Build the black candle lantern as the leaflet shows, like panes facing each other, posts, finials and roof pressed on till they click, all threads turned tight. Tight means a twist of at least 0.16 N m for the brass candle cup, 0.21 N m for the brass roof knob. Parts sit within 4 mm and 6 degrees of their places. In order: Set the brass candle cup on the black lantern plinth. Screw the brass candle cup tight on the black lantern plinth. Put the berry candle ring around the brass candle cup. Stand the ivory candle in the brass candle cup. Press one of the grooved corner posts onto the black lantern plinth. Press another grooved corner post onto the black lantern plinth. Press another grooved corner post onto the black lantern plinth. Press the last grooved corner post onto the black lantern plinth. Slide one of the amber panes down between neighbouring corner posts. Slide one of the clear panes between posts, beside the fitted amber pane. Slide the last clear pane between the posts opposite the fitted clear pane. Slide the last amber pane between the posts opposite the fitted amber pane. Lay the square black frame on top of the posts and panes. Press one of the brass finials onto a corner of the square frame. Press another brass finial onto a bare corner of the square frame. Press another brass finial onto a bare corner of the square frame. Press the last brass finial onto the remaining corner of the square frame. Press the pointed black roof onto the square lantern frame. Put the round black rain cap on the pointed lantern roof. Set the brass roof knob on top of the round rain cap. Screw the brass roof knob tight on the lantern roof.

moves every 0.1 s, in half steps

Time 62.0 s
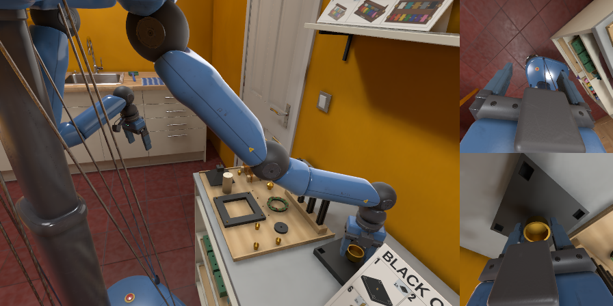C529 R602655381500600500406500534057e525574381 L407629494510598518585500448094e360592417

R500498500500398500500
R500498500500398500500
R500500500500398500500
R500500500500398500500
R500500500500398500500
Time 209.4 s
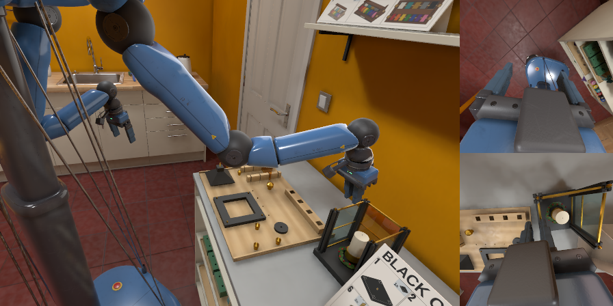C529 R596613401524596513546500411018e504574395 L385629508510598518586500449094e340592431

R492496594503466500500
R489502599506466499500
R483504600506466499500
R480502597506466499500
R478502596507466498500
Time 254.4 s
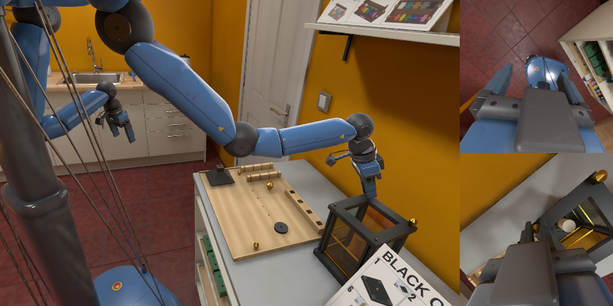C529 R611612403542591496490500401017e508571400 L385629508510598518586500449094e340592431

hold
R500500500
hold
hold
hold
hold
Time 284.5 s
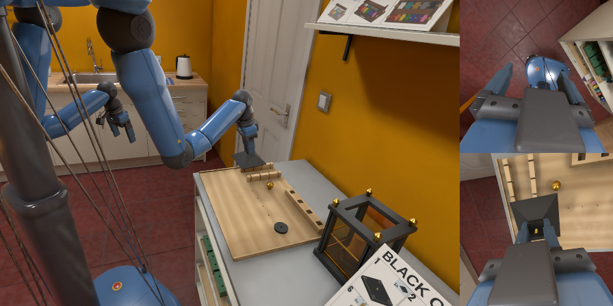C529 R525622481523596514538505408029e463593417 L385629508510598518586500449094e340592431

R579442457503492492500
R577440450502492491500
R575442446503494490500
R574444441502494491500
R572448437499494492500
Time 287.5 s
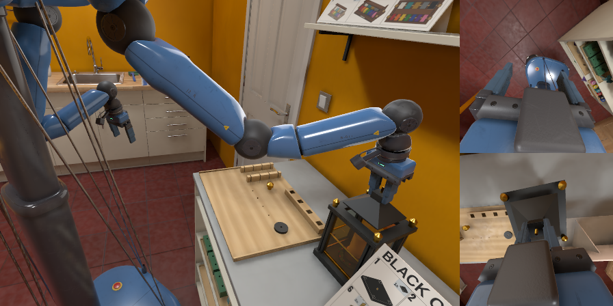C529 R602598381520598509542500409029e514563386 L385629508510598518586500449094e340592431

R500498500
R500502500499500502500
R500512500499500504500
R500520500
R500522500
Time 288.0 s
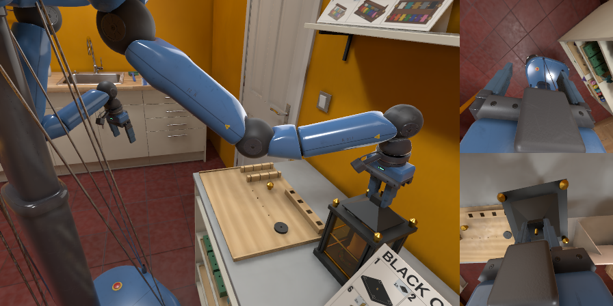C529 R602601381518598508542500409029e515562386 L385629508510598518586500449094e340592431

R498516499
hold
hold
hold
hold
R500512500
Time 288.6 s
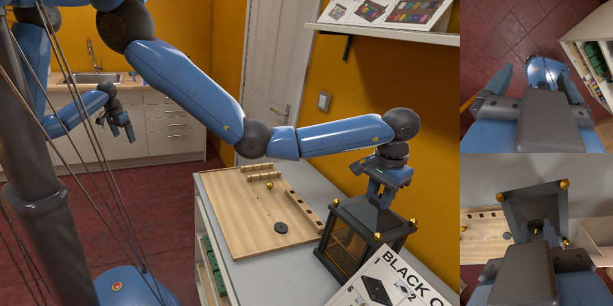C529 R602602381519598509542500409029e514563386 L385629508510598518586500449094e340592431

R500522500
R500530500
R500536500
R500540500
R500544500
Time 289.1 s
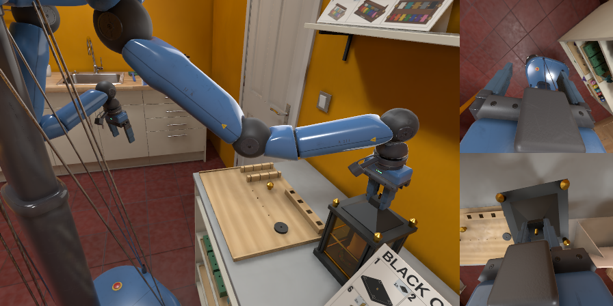C529 R602602381520598509542499409030e515563386 L384629508511598518586500449094e340591431

hold
hold
hold
R500522500
R500506500498500506511
R500502500
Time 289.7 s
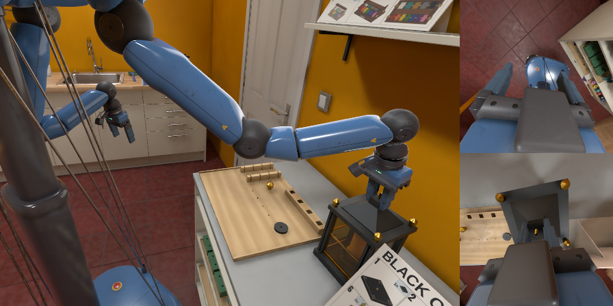C529 R602603381519598509542500409030e514563386 L385629508510598518586500449094e340592431

hold
hold
hold
hold
hold
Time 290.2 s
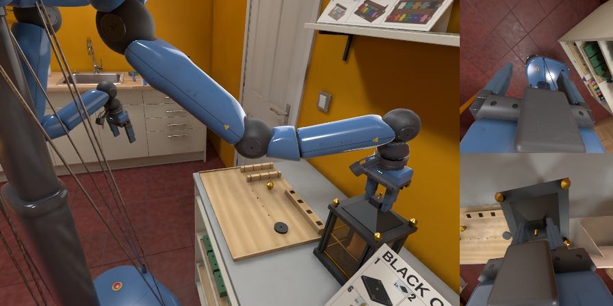C529 R602603381518598508542500409041e515563386 L385629508510598518586500449094e340592431

hold
R500486500
R498472499
R498458499
R499446502
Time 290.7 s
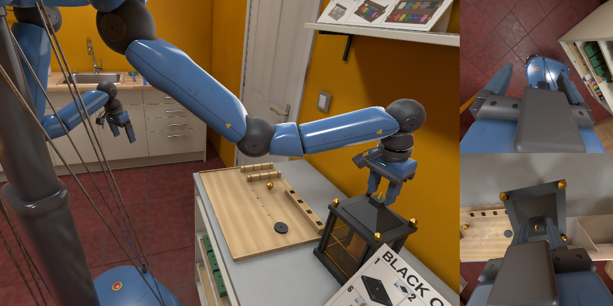C529 R602596381517598508542500409041e516561386 L385629508510598518586500449094e340592431

R495438514500502500500
R486444529499502502500
R471484553499502504500
R457526571498504506522
R451550573498504506500
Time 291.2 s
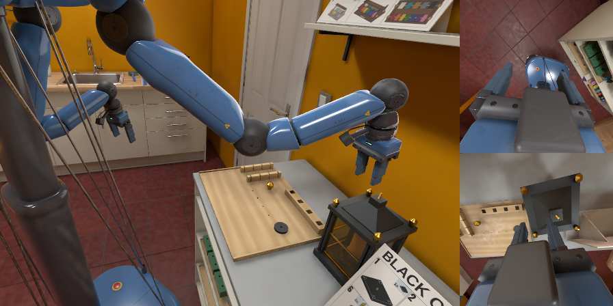C529 R596590391516599507540500408041e514564392 L385629508510598518586500449094e340592431

R447558568498504506500
R442562561498504506500
R438564553498504506500
R432564544498504506500
R429564539498504509500
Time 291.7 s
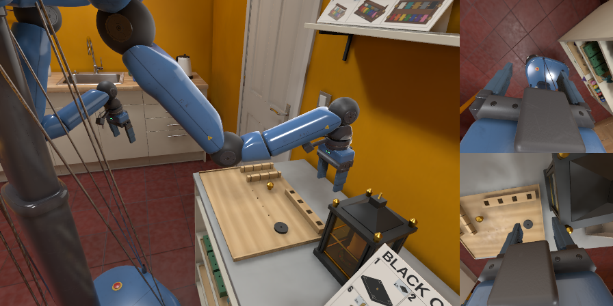C529 R578609409510599503535500406063e500578400 L385629508510598518586500449094e340592431

R425564531498504509500
R423566523498504509500
R432570514497502508500
R443570510497502508500
R458562506498502506500
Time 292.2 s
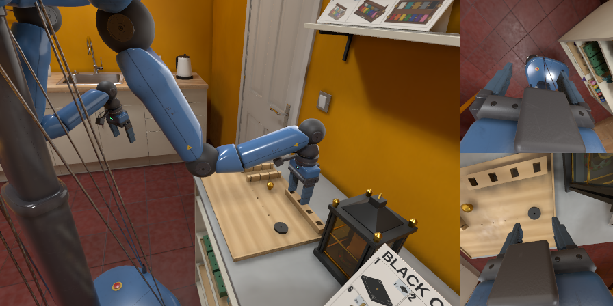C529 R560628414502600501533500405063e483589402 L385629508510598518586500449094e340592431

R475554504
R483550502500500503500
R486550502
R489550502499502502500
R490550500
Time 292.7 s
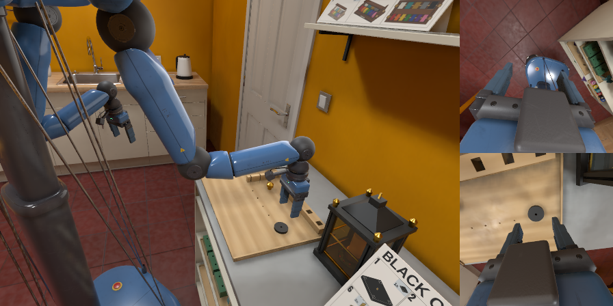C529 R555642414500600500532500405063e477591401 L385629508510598518586500449094e340592431

R490550500
R490550500
R493548500
R493546500
R494540498
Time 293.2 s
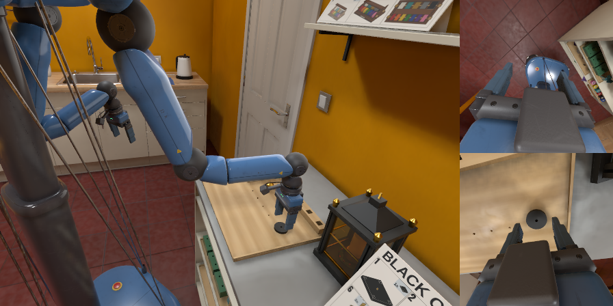C529 R553654414500600500532500405063e474592401 L385629508510598518586500449094e340592431

R496530499
R497516500
hold
hold
hold
R500508500
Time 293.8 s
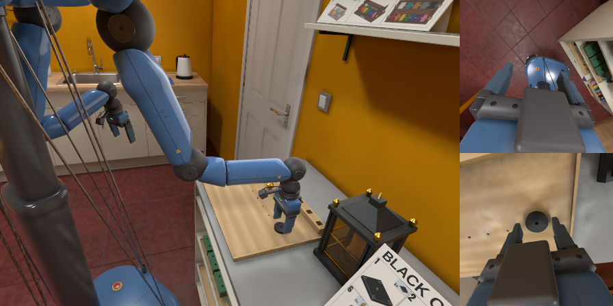C529 R553659414500600500532500405063e474592401 L385629508510598518586500449094e340592431

R500516500
R500518500
R501516498
R498510499
hold
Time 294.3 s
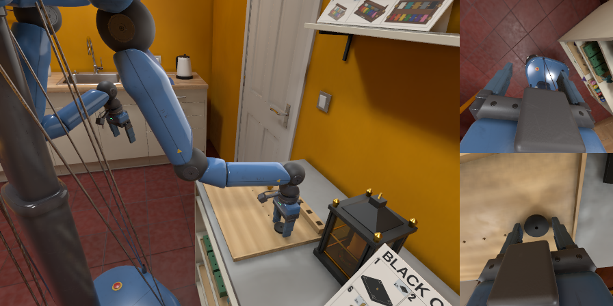C529 R553663414500600500532500405063e474592401 L385629508510598518586500449094e340592431

hold
R500500500500500500460
R500500500500500500460
R500498500500500500460
hold
R500500500500500500460
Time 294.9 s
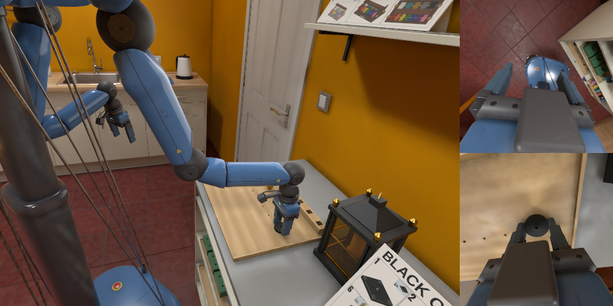C529 R553663414500600500532500405049e474592401 L385629508510598518586500449094e340592431

R500500500500500500490
R500500500500500500490
R500500500500500500490
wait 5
R500488500
R499474504
R499456512
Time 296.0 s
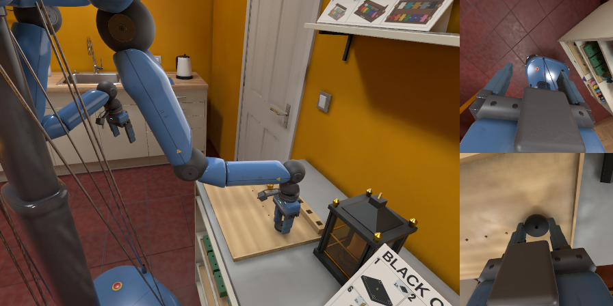C529 R553660415501600500532500405048e474592401 L385629508510598518586500449094e340592431

R498438519
R503420522
R512410521501500498500
R528408513501502496500
R542412507501502496500
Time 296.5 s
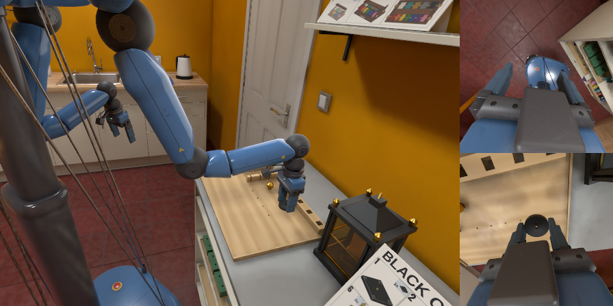C529 R555638419503600500531499405048e476591403 L385629508510598518586500449094e340592431

R558418499502502494500
R567424490502502494500
R570428483500504493500
R570428477500504493500
R567428473
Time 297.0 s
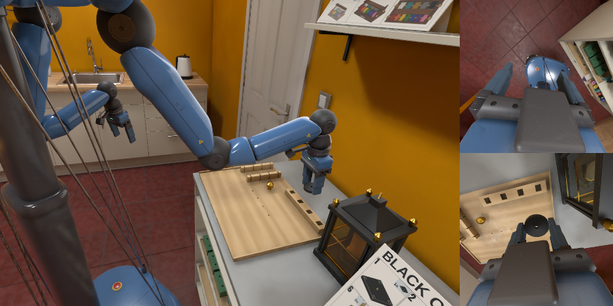C529 R573617416509600501529499404048e493583404 L385629508510598518586500449094e340592431

R565430466500504497500
R561434458500506497500
R557434453498506499500
R555436446499506502500
R551438441499506504500
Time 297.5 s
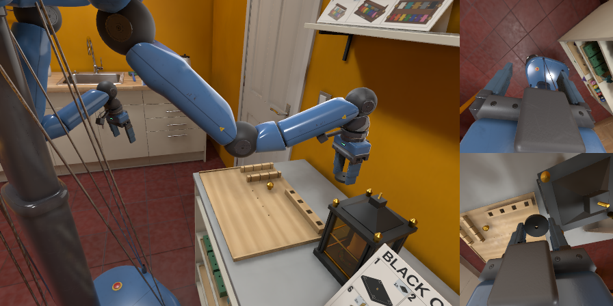C529 R590599404509600500524498403048e510569400 L385629508510598518586500449094e340592431

R545440433500506507500
R538444429500506507500
R531452428500506507500
R526464432498506506500
R518492446499506504500
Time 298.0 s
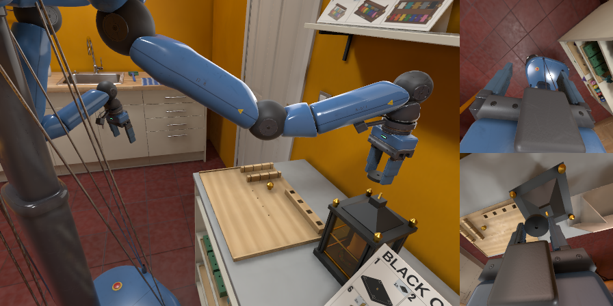C529 R600585385502600500518499402048e523551391 L385629508510598518586500449094e340592431

R509520464
R505530484500502500500
R501526496
R500514500
hold
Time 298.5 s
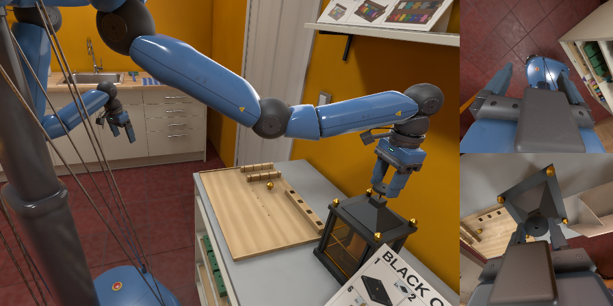C529 R602591380501600500516500401048e523549388 L385629508510598518586500449094e340592431

hold
R499508502
R500518503
R502522501
R500522500
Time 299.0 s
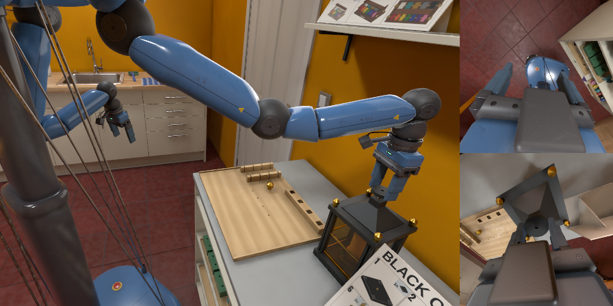C529 R602594381501600500516500401048e523550388 L385629508510598518586500449094e340592431

R498522499
R500516500
R500508500
hold
hold
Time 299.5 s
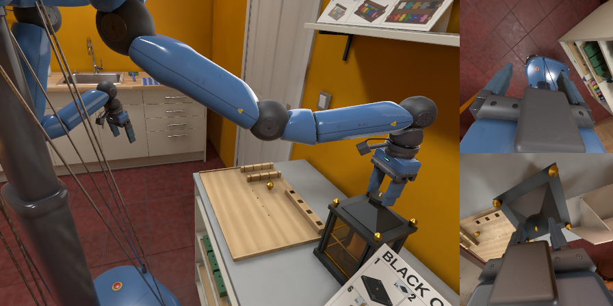C529 R602598381501600500516500401048e523551388 L385629508510598518586500449094e340592431

hold
R500502500499500502510
hold
hold
hold
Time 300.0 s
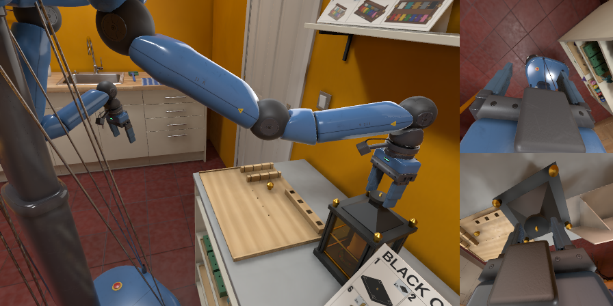C529 R602598381500600499516499401058e523551388 L385629508510598518586500449094e340592431

hold
R500498500
hold
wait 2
R500486500
R500474503
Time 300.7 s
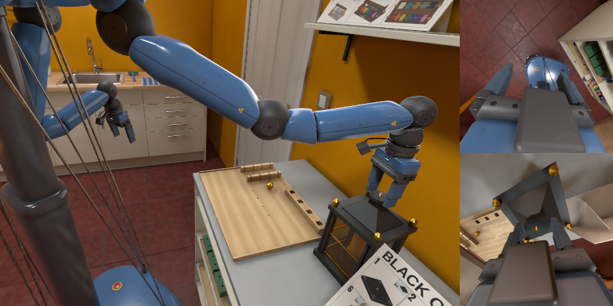C529 R602597381500600499516499401058e523550388 L385629508510598518586500449094e340592431

R497464520501496498500
R493462542501490498485
R487480568501484496500
R482502588499480494500
R477522595499480494500
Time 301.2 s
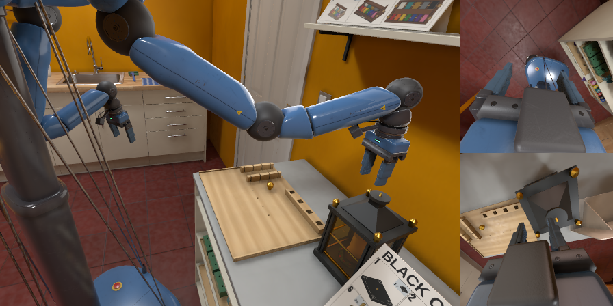C529 R599591395504600500527499404043e521555395 L385629508510598518586500449094e340592431

R475532594500478497500
R474540588501478498500
R474544585501478498500
R472548584500478500500
R471550583500478500500
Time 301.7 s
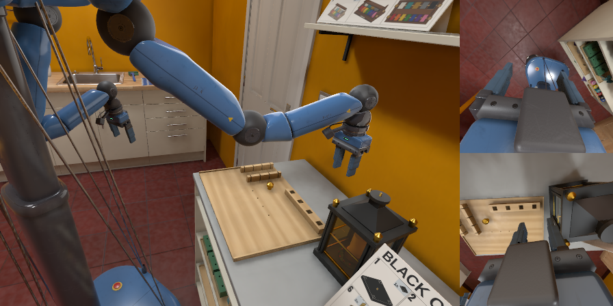C529 R592602419506600501547498412043e513565407 L385629508510598518586500449094e340592431

R468554581500480500500
R466554579500480503500
R464556575500478503500
R459556572499478502500
R456558569499478502500
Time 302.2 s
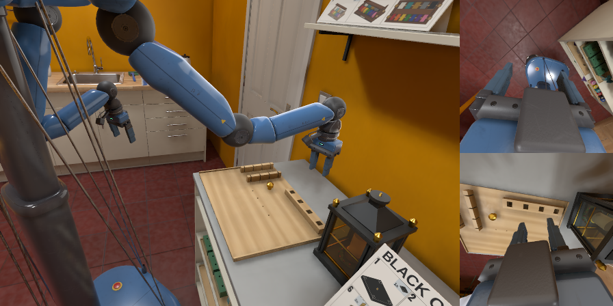C529 R584616439504600501562498422043e505571416 L385629508510598518586500449094e340592431

R454556568500478503500
R451556566500478503500
R447558565499478502500
R445558561500480500500
R440556557502480501500
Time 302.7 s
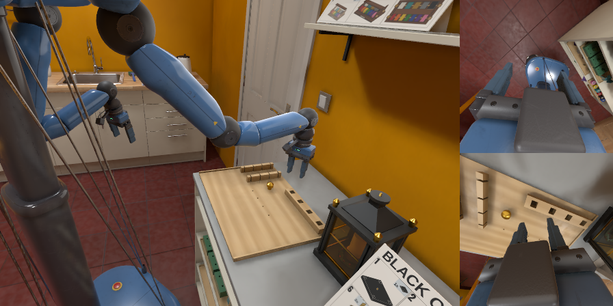C529 R569634459502600501578499438043e496576422 L385629508510598518586500449094e340592431

R438556553500478503500
R437556551499478502500
R443552543499482502500
R452546531499484502500
R470534520500490500500
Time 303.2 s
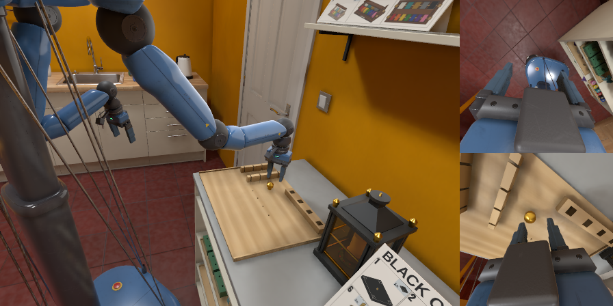C529 R553649472500600500589500454043e488580427 L385629508510598518586500449094e340592431

R483524510502494501500
R492512504
R497502500500500500500
hold
hold
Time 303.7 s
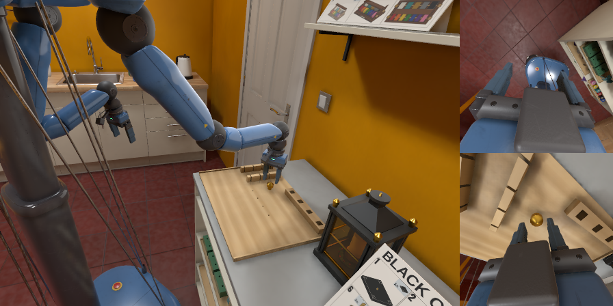C529 R550652473500600500590500456043e486581427 L385629508510598518586500449094e340592431

R502508501
R503518500
R501528498
R501534498
R500528500
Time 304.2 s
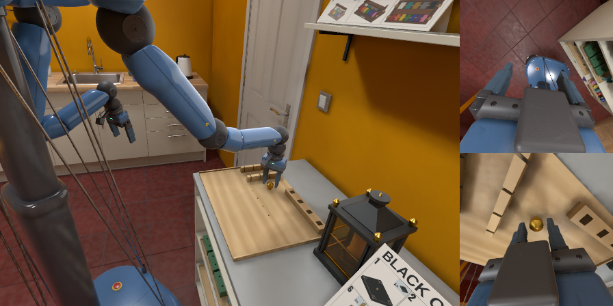C529 R551658473500600500590500456043e488579428 L385629508510598518586500449094e340592431

R500520500
hold
hold
hold
R498500499500500500460
R500500500500500500460
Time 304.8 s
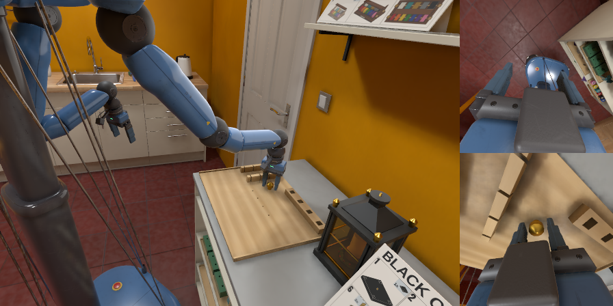C529 R551661473500600500590500456043e489579428 L385629508510598518586500449094e340592431

R500500500500500500460
hold
R500500500500500500468
hold
hold
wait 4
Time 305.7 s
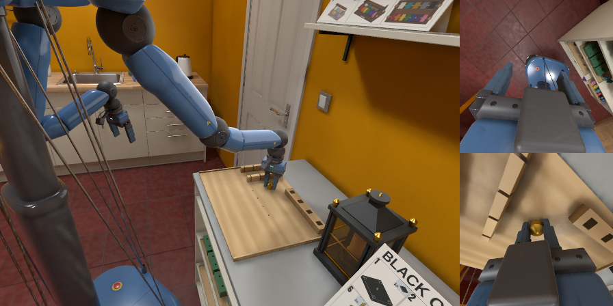C529 R551661473500600500590500456029e489579428 L385629508510598518586500449094e340592431

R500488500
R504474498500498500500
R518460489500490500500
R537450477500480500500
R549448467500472500500
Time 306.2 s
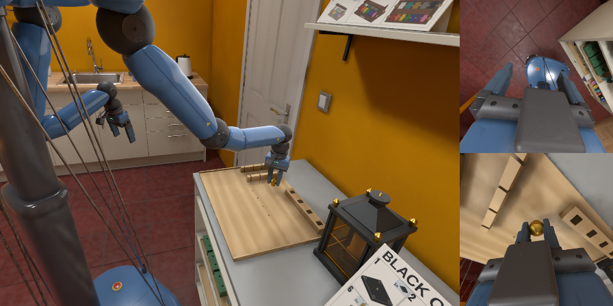C529 R555653471500600500593500463029e490579427 L385629508510598518586500449094e340592431

R558450459500468500500
R560450453500466500500
R560450450500466500500
R557450447500466500500
R555448446500466500500
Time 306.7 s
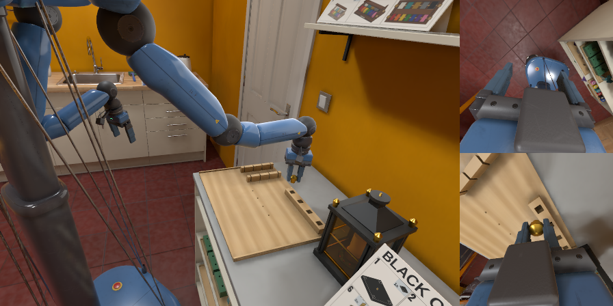C529 R569641459500600501600500491029e499573423 L385629508510598518586500449094e340592431

R553448442498466499500
R550450440498466499500
R547448437500466500500
R545448436500466500500
R543448432500464500500
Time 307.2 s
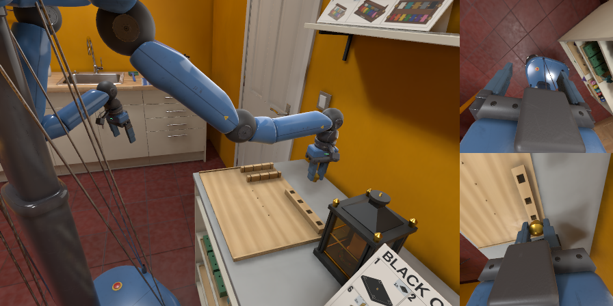C529 R585625441500600500596500527029e509567416 L385629508510598518586500449094e340592431

R540446430500464500500
R538446429498466499500
R534446428498466499500
R531446425500466500500
R529446424500466500500
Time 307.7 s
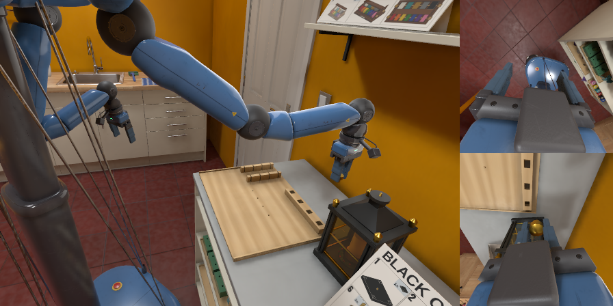C529 R595611421500600500582500557029e516560408 L385629508510598518586500449094e340592431

R525444424500466500500
R520444423500466500500
R517444420500466500500
R515444419498464499500
R512446420498464499500
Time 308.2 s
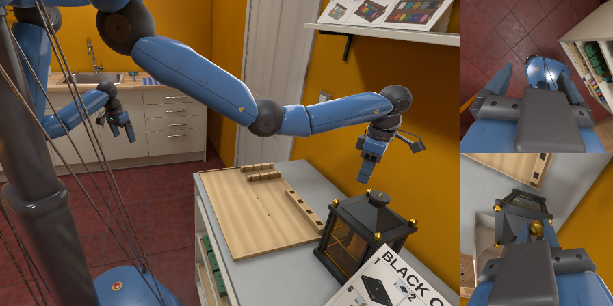C529 R601595399500600500558500581029e522552397 L385629508510598518586500449094e340592431

R508450422500466500500
R504462428500470500500
R501478438500476500500
R501498461500484500500
R500514483499492502500
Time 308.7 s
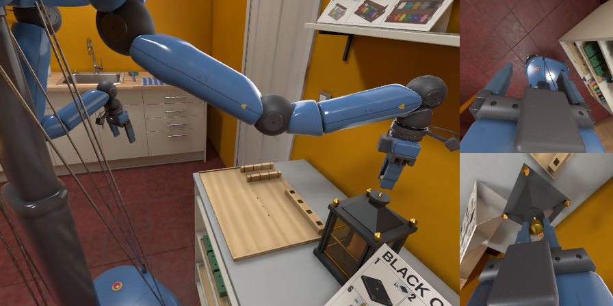C529 R602588381500600501536499593029e524547388 L385629508510598518586500449094e340592431

R499514494
R500504500498500499500
hold
hold
hold
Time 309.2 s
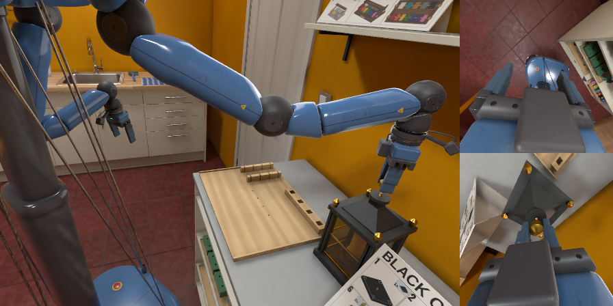C529 R602590381500600500535500594029e524548388 L385629508510598518586500449094e340592431

hold
R499506502
R499512502
R499514502
R500512500
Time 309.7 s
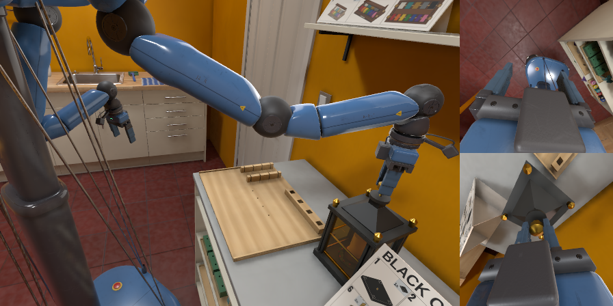C529 R602592381500600500535500594029e524549388 L385629508510598518586500449094e340592431

R498508499
hold
hold
hold
R500500500500546500500
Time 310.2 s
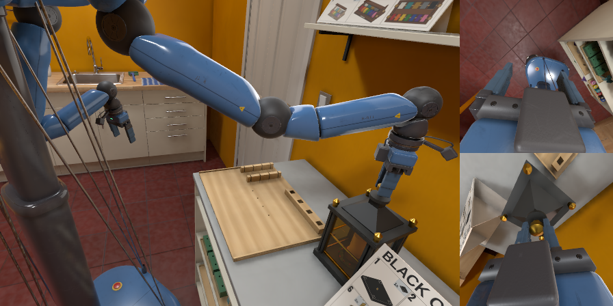C529 R602593381500600500540500592029e524549388 L385629508510598518586500449094e340592431

R500500500500592500500
R500500500500606500500
R500500500500608500500
R500500500500608500500
R500500500500608500500
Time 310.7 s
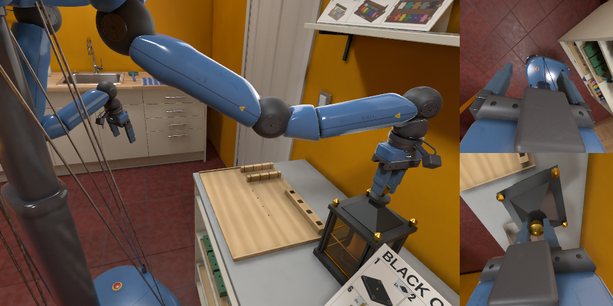C529 R602593381500600500599500514029e524549388 L385629508510598518586500449094e340592431

R500500500500608500500
R500500500501608498500
R500500500501608498500
R500500500500608500500
R500500500500610500500
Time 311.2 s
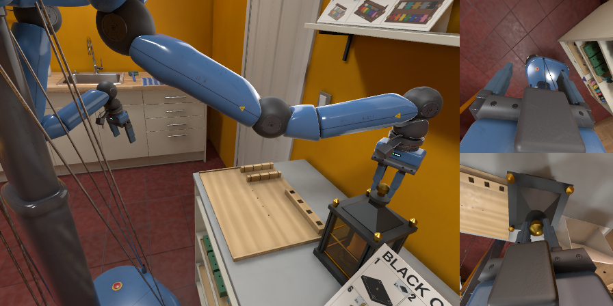C529 R602593381500600500571500429029e524549388 L385629508510598518586500449094e340592431

R500500500501610498500
R500500500501608498500
R500500500500608500500
R500500500500608500500
R499500502500608500500
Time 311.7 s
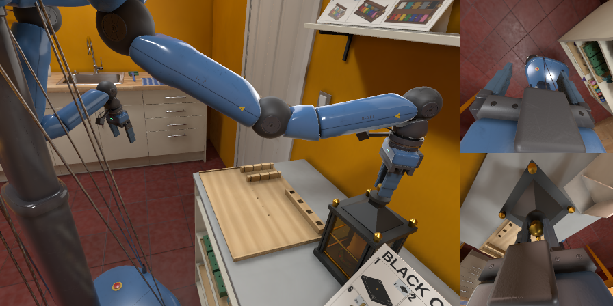C529 R602593381500600500465500406029e524549388 L385629508510598518586500449094e340592431

R500500500500608500500
R500500500501608498500
R500500500501610498500
R499500502500608500500
R499500502501608498500
